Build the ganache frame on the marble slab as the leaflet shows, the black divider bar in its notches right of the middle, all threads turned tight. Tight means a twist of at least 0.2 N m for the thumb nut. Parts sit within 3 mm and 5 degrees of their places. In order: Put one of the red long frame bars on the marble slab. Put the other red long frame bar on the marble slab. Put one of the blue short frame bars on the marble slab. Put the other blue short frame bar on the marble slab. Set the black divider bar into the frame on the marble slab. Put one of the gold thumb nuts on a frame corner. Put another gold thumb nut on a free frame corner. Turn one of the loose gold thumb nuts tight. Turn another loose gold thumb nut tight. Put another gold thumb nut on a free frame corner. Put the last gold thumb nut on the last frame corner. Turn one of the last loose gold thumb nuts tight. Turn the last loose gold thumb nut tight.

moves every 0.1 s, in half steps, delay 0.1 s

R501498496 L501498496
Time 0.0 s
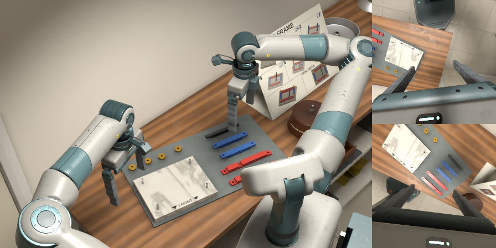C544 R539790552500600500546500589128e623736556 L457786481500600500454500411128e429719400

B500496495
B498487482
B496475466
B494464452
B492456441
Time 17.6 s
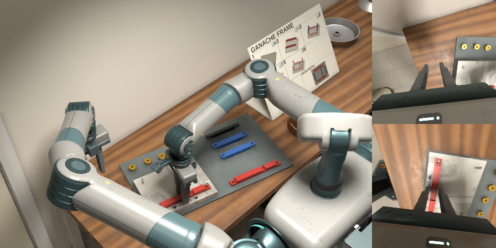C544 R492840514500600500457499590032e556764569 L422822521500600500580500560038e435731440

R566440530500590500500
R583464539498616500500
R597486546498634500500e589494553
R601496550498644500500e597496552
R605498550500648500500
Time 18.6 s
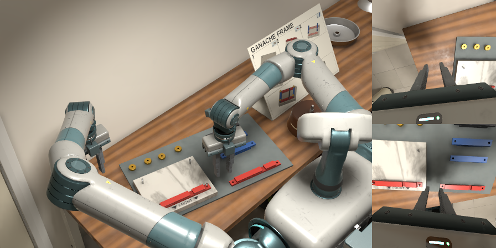C544 R529833532499600500599501517032e594760587 L422822521500600500580500560038e435731440

R605500548500650500500e624500523
R603502548500650498500e623504517
R597518546498642498500e621514509
R589536541500628498500
R564554528500592500500
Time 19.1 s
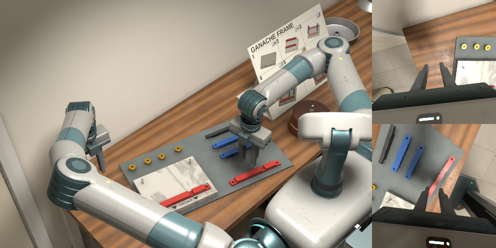C544 R551836543500600500560500420032e619761590 L422822521500600500580500560038e435731440

R537560516500552500500
R516548505500522500500
hold
hold
hold
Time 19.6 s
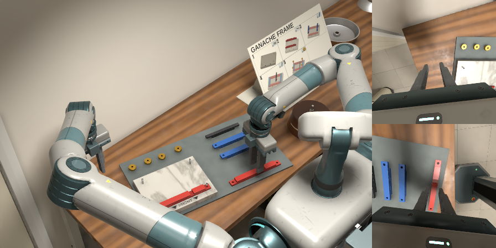C544 R554844544500600500547500412032e625767589 L422822521500600500580500560038e435731440

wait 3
R498498498
R498498496
R498498496
hold
hold
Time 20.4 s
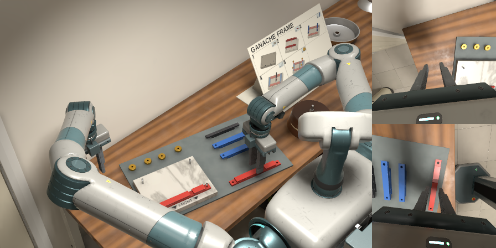C544 R554844544500600500547500412032e625767589 L422822521500600500580500560038e435731440

hold
R500516498
R500530498
R502538498
R502536500
R502524500
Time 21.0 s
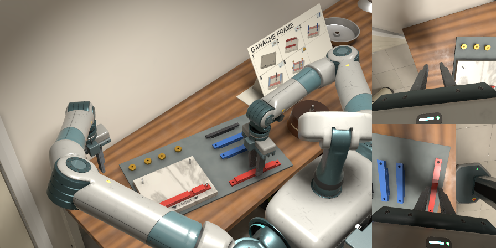C544 R554849544500600500547500412032e624771589 L422822521500600500580500560038e435731440

hold
hold
R500500498500502500468
hold
hold
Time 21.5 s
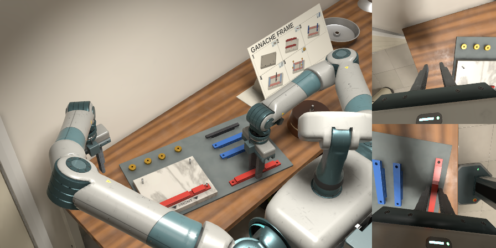C544 R554851544500600500547500411020e624772589 L422822521500600500580500560038e435731440

hold
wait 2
R500474498
R498446498e496466504
R486410497e482442505
R468394496e462434504 Le500508506
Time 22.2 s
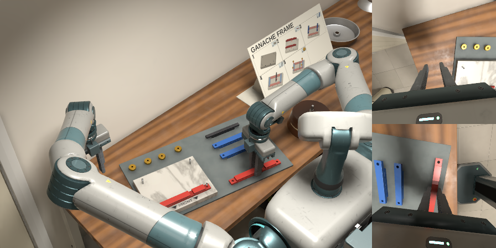C544 R553844544500600500546500411020e624767589 L422822521500600500580500560038e435731440

R423412493e418444501
R381444491
R351474489
R337488488502498500500
R335494486
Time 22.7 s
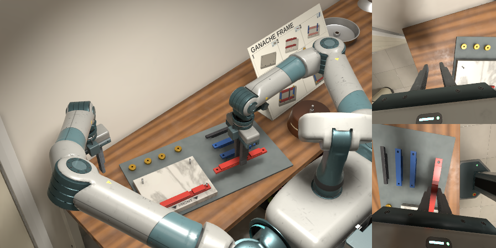C544 R533833543501600499546499411020e601760588 L422822521500600500580500560038e435732440

R335496486
R335498488
R335498488
R337500490
R345502489
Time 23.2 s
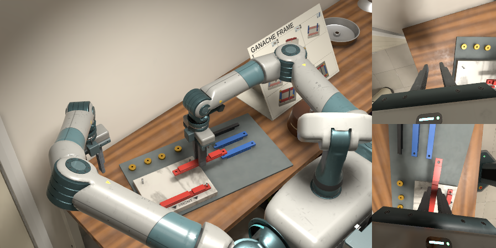C544 R499833541502600500547499412020e571761578 L422822521500600500580500560038e435731440

R375510492
R409516493
R450518499
R478516501
R494512502
